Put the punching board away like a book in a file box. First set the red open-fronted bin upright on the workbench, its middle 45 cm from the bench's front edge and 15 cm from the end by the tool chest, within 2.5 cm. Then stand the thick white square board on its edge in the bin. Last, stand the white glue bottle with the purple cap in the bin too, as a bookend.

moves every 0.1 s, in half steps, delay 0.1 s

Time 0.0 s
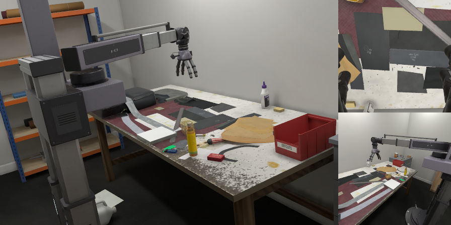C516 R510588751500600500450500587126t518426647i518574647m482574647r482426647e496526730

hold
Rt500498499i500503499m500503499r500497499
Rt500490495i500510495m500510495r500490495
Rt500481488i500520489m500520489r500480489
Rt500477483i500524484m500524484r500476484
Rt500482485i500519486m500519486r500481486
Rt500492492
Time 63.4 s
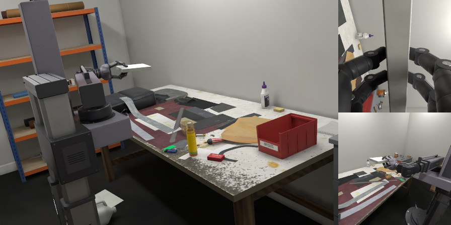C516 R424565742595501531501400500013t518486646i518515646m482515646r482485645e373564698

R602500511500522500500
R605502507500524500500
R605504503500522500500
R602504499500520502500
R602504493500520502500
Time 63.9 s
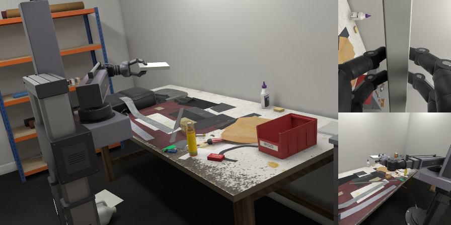C516 R454567744599503511503400500013t518486646i518515646m482515646r482485645e394565712

R603504489500522502500
R605506485500522502500
R605508481500520504500
R602508477502520504500
R600508473502520504500
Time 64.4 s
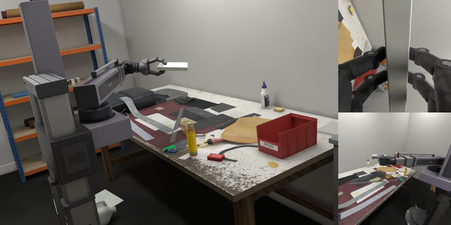C516 R482569740599508491508400499013t518486646i518515646m482515646r482485645e418564720

R597508469500520504500
R599510465500520504500
R594510462500518504500
R596512457503518506500
R596512453503518506500
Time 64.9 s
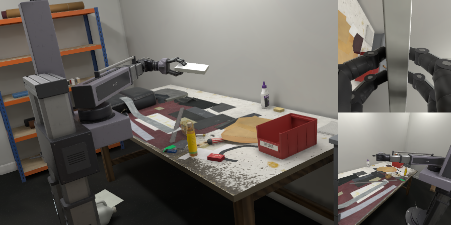C516 R509573731595514473513401495013t518486646i518515646m482515646r482485645e443564723

R589512452503518506500
R589512448503520506500
R589512444503520506500
R584514443503518506500
R582514437505518508500
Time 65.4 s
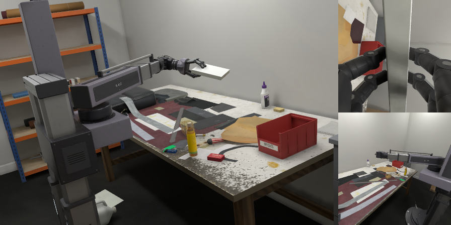C516 R535578716587522457519402489013t518486646i518515646m482515646r482485645e469564720

R581516433505518508500
R575516434505518508500
R573514432505518508500
R573516428505518508500
R570516424507518507500
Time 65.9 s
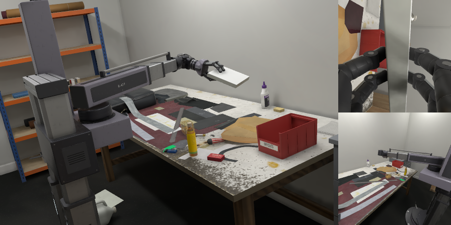C516 R556584698577531444524405481013t518486646i518515646m482515646r482485645e494564712

R564516425507516507500
R562518421507516507500t500525488i500460472m500461473r500535481
R560518419507518507500
R557518415509518507500
R555520414509518507500
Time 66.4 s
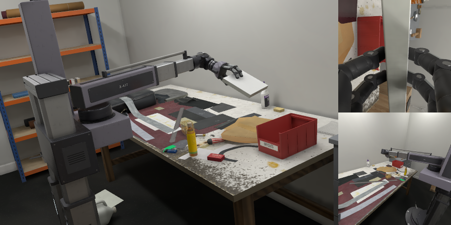C516 R574590675563541435528409470013t519485646i518515646m482514646r482485646e517564699

R553520410509518509500
R548520408511518509500
R543520411511518507500
R540522409511518507500
R541526413513514509500
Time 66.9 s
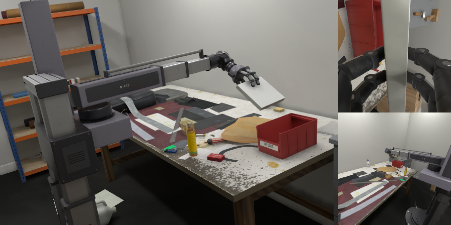C516 R588597650548553430529415456013t519485646i518514646m482514646r482485646e537564680

R539528417515510508500
R540536425521504512500
R541542435526498513500
R536544444528496515500
R530544444528498517500
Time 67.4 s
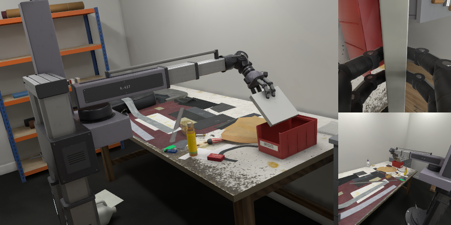C516 R599607629536570438534428439013t519485646i518514646m482514646r482485646e553564657

R526540445528500519500
R524538447530500519500
R527534451530500517500
R529530455530500517500
R531526456530498515500r500536479
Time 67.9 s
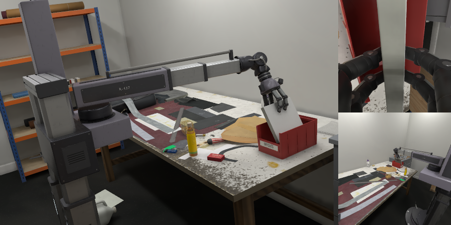C516 R606619615523589461544455423013t519485646i518514646m482514646r482485646e568564633

R531522456530498515500
R528516457530500515500
R526512457528500517500
R520508462526500515500t500527486i500462474m500462475r500537479
R518504464524500514500
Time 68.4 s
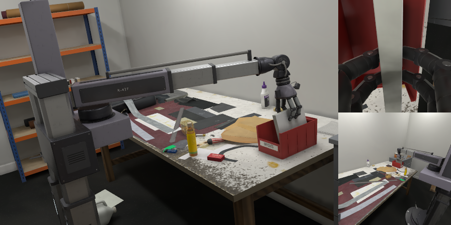C516 R614625604509599488550485414013t519484647i518514645m482514645r482484646e583564609

R513500472517500512500
R510500481513500509500
R505498489
hold
hold
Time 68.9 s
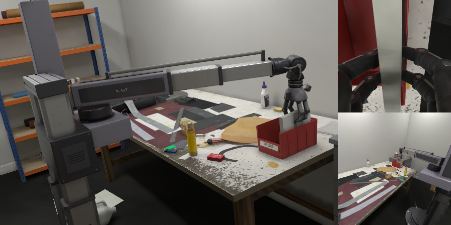C516 R617626598499600504550504414013t519484647i518514645m482514645r482484646e592564595

R500502500498500502500e504508502
R500512500e504516502
R500520500500500500500e502524500
R498518500e498522500
Re500512500
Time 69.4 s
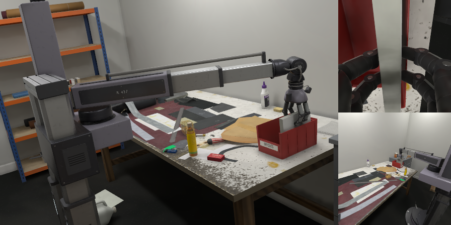C516 R617628598498600503550503414013t519484647i518514645m482514645r482484646e593566595

hold
R500498500
Ri500462475m500463476r500538478
hold
R500502500t500516494i500477489m500478489r500523490
Rt500501499i500497499m500497499r500502499
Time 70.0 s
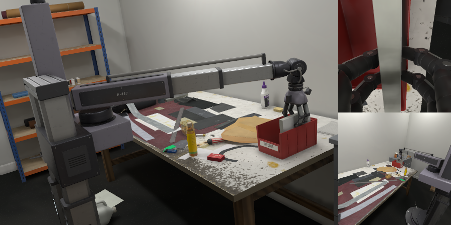C516 R617629598498600503550503414013t519484647i518514645m482513645r482484646e593567595

Rt500499500i500501500m500501500r500499500
Rt500499500i500501500m500501500r500499500
Rt500499500i500501500m500501500r500499500
Rt500498500i500502500m500502500r500499500
Rt500492499i500509500m500509500r500492499
Rt500489499i500516501m500516501r500487499
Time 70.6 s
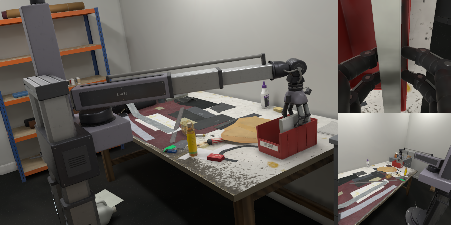C516 R617629598499600503550503414019t519481647i518516645m482516645r482481647e593568595

Rt500492500i500518501m500518501r500491500
Ri500517501m500517501
Ri500513501m500513501
Ri500509501m500509502
Ri500498501m500498501r500501500
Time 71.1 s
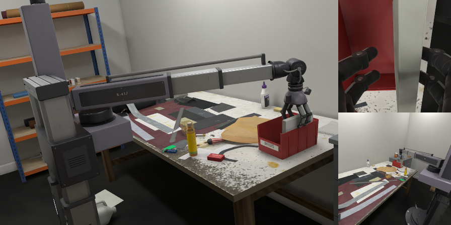C516 R617629598499600503550503414048t519471647i518535646m482535646r482470647e593568595

Ri500493501m500493501r500501500
Rt500507498i500492499m500492498r500509498
Rt500514496i500482496m500482496r500520495
Rt500499500i500498500m500498500r500498500
hold
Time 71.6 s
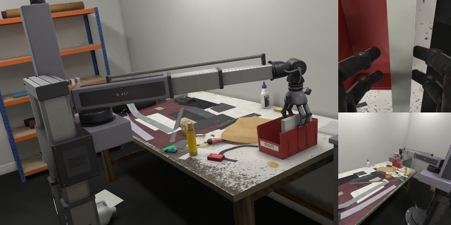C516 R617629598499600503550503414033t519478645i518527645m482527645r482479645e593568595

Rm500506502
hold
Rm500501500
R500496500
R500482500e500482500
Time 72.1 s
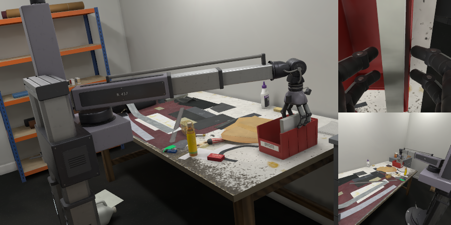C516 R617629598499600503550503414041t519472646i518529647m482529647r482471646e593568595

R500466500e500466500
R500452500e502458500
R500448500e502456500
R500448500e502456500
R500454500e500456500
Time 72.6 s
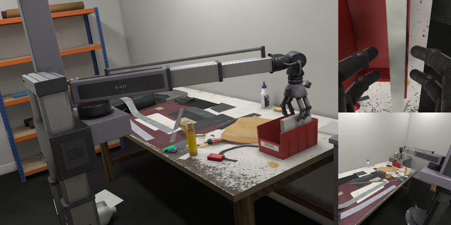C516 R617620598499600503550503414042t519471646i518529647m482529647r482471646e593559595

R500466500e500466500
hold
hold
hold
hold
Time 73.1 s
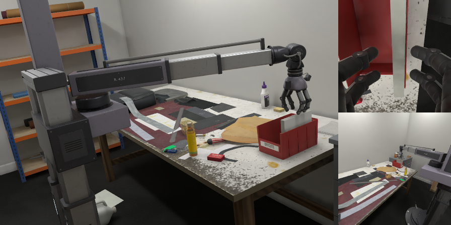C516 R617614598499600503550503414042t519471646i518529647m482529647r482471646e593552595

hold
R508500517500498500500t500498500i500502500m500502500r500498500
R516500536502496498500t500492500i500507500m500507500r500492500
R526500558502494496500t500492500i500508500m500508500
R532500571502492496500t500494500
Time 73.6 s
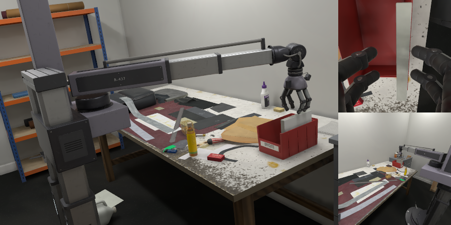C516 R619614601499600504552504414047t519469646i518531647m482532647r482469646e594552598

R535500585502492496500
R536500595503490494500
R537500601503490494500
R533500599503490494500
R531500603503490494500
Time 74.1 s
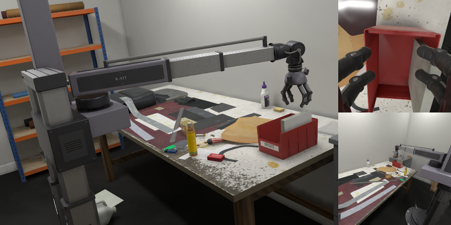C516 R628614625504600506559502419058t519463646i518537647m482537647r482463646e601552618

R527498602503490494500
R525498600503492494500
R521498600506492495500
R519498605506490495500
R517498605504490496500
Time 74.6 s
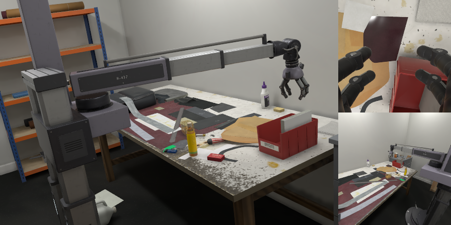C516 R636613653508599509566501425058t519463646i518537647m482537647r482463646e607552642

R513498605503492494500
R512498607505492493500
R510498608506490495500
R507498606504490496500
R503498606504492496500
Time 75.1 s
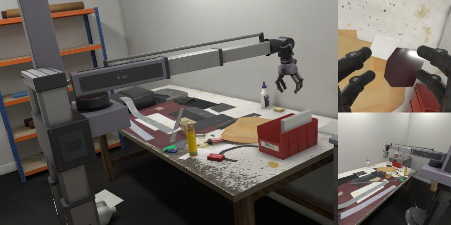C516 R640613682512598513572501431058t519463646i518537647m482537647r482463646e609552665

R499498607506492495500
R499496605506492495500
R497496605506492495500
R494496607506492495500
R491498606506492495500
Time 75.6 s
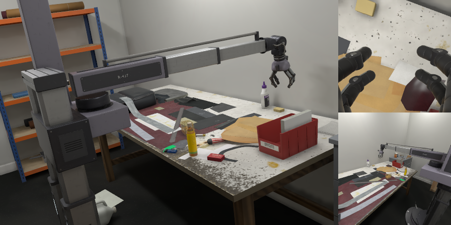C516 R640612711515597518577500437058t519463646i518537647m482537647r482463646e609552689

R487498606506490497500
R487498602504492498500
R483496604504492496500
R481496603506492495500
R479496605506492497500
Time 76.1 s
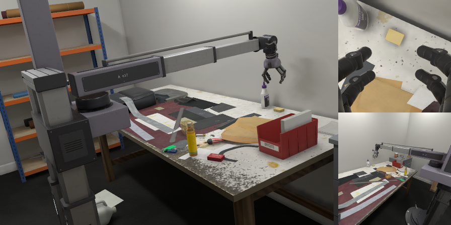C516 R637611740516596523582500443058t519463646i518537647m482537647r482463646e606552713

R479496605506492497500
R478496593506492497500
R477496585504492498500
R483496562504496498500
R487498546
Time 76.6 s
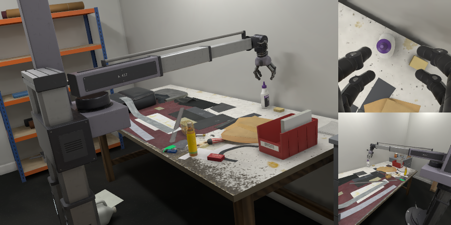C516 R631610767517594528586500449058t519463646i518537647m482537647r482463646e601552735

R492498523502498500500
hold
hold
hold
hold
hold
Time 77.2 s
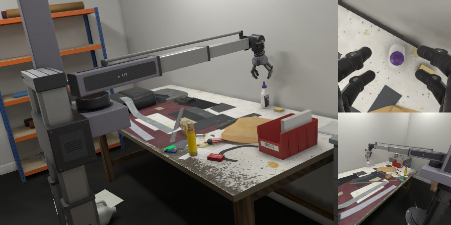C516 R630610773517594530587500450058t519463646i518537647m482537647r482463646e599552740

R500508500e500508500
R500522500e500520500
R500536500e500536500
R500548500e502542504
R500558500e505544508
R500558500e503544506
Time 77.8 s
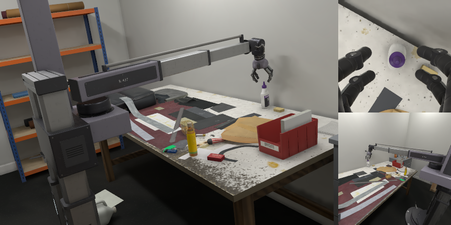C516 R630617773517594530587500450058t519463646i518537647m482537647r482463646e599559740

R500556500e502544504
R500554500e500544502
R500552500e500542502
R500554500e502544502
R500554500e502544502
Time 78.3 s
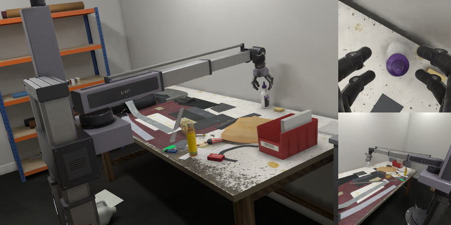C516 R629630773517594529587500450058t519463646i518537647m482537647r482463646e599572740

R502550500e500542500
R502540500e498542496
R500526500e498528496
hold
hold
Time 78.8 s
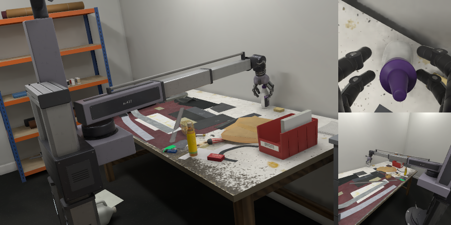C516 R630640773517594530587500450058t519463646i518537647m482537647r482463646e599583740

Rt500502500i500498500m500498500r500502500
Rt500505500i500495500m500495500r500505500
hold
Rt500505500i500495500m500495500r500505500
Rt500505500i500495500m500495500r500504500
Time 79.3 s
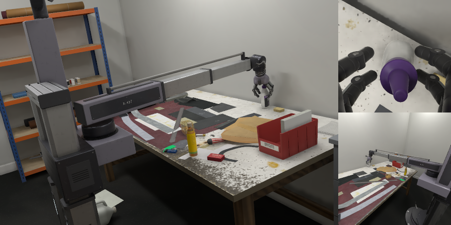C516 R630640773517594530587500450051t519467646i518534647m482534647r482467646e599583740

Rt500505500i500495500m500495500r500504500
Rt500505500i500501500m500495500r500504500
Rt500505500i500502500m500495500r500504500
Rt500505500i500502500m500495500r500504500
Rt500505500m500499500r500504500
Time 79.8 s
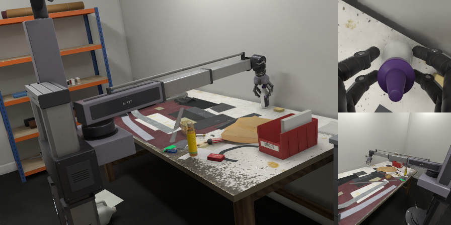C516 R630640773517594530587500450041t519474646i518531647m482527647r482473646e599583740

Rt500504500r500504500
Rt500505500r500499500
Rt499500500i500499500r500500501
Rt500505498i500489498m500489497r500509498
Rt500511496i500480495m500480494r500519494
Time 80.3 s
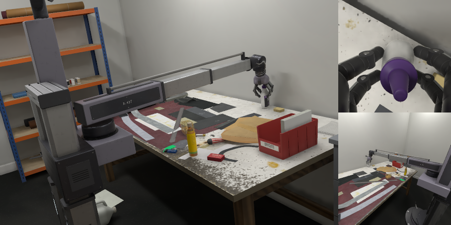C516 R630640773517594530587500450035t518479646i518531647m482527647r482476647e599583740

Rt500512496
hold
Ri500484496
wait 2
R500498500
R500488500e500490500
R500474498e500476500
R500460498e498464500
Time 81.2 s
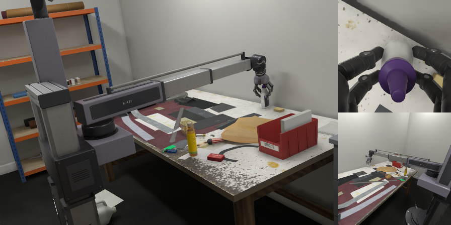C516 R630640773517594530587500450033t518480646i518529646m482525646r482477646e599582740

R500448500t500512495i500482495m500481494r500518494e498456496
R500440500t500514495i500480494m500478493r500520493e495456492
R498440498t500516494i500477493m500476492r500523492e495456492
R498444500i500476493m500475491r500524491e498456498
R500444500t500516493i500476492e500456500
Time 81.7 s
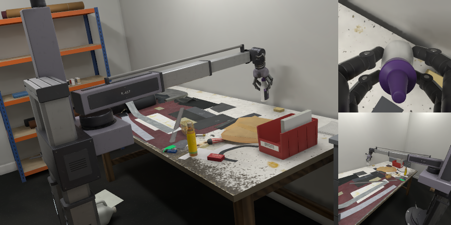C516 R630627773518593532587500450033t519481646i518529646m482525646r482477646e599570739

R500444500e500456500
R500444500e500456500
R500444500e500458500
R500446500e500458500
R500446498e500456500
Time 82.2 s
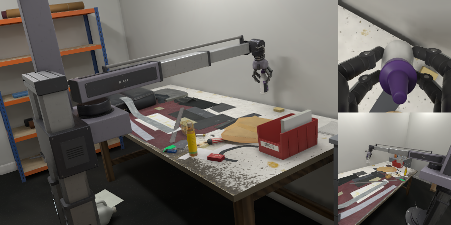C516 R630615773518593532587500450032t519481646i518529646m482525646r482477646e599558739

R500454500e502456504
R500468500e503466506
R498484500
hold
hold
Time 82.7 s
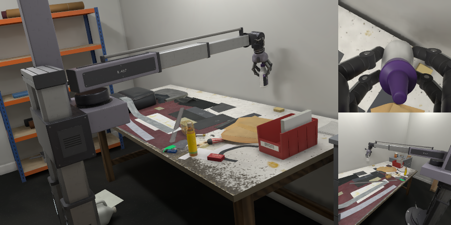C516 R630606773517594530587500450032t519481646i518529646m482525646r482477646e599548740

hold
R500500500
R500500498
R498500484500506500500
R496500466500512500500
R494500444500520500500
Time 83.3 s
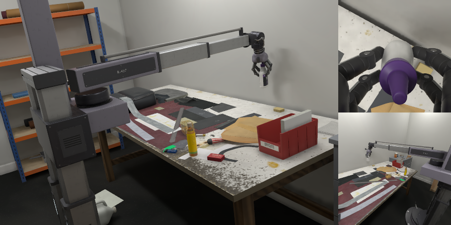C516 R630606772517594530586500449032t519481646i518529646m482525646r482477646e599548739

R492500428500526500500
R491500413500530500500
R490500405500534500500
R487500403500536500500
R487500403500536498500
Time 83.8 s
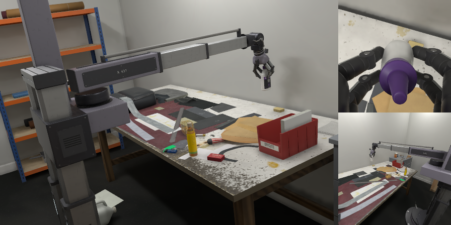C516 R627606752524594524571500429032t519481646i518529646m482525646r482477646e592548723

R489500401500536498500
R489500403500536500500
R489500403500536500500
R489500403498536500500
R489500401498536500500
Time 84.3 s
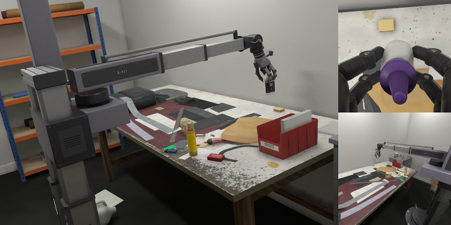C516 R624606722532594514540500408032t519481646i518529646m482525646r482477646e583548699

R490498405500534500500
R490500405500534500500
R490500405500536500500
R489500401500536500500
R489498403500536500500
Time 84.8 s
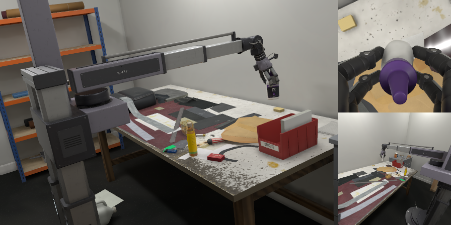C516 R622606698534594504510501401032t519481646i518529646m482525646r482477646e578548684

R489498401498536500500
R490500405498536500500
R492500404500536500500
R489500403500536500500
R489500401498536500500
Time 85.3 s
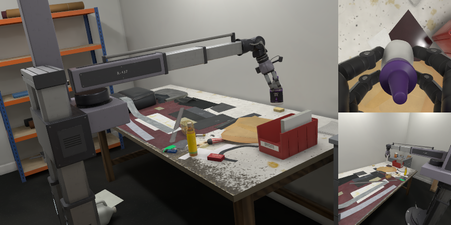C516 R619606671534594493477501403032t519481646i518529646m482525646r482477646e575548666

R490500405500534500500
R491500402500536500500
R491500400500536500500
R490500405498536500500
R489500403498536500500
